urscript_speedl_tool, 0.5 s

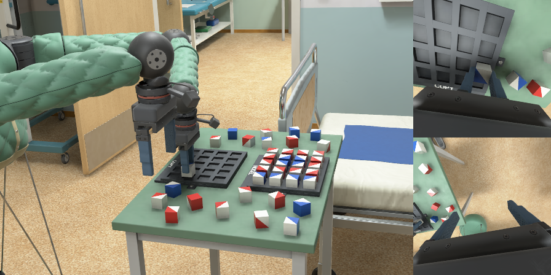R -117 426 1046, 0 100 0, -31 0 -95, 110. L -89 648 1512, 0 100 0, -30 0 -95, 31. Camera 695, -2 35 94, 100 5 0

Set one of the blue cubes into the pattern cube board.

speedl(in_tool([-0.001, 0.001, -0.001, 0.00, 0.00, 0.00]), a=5) # right
rq_move(0) # right
speedl(in_tool([-0.002, -0.005, 0.023, 0.00, 0.00, 0.00]), a=5) # left
rq_move(206) # left
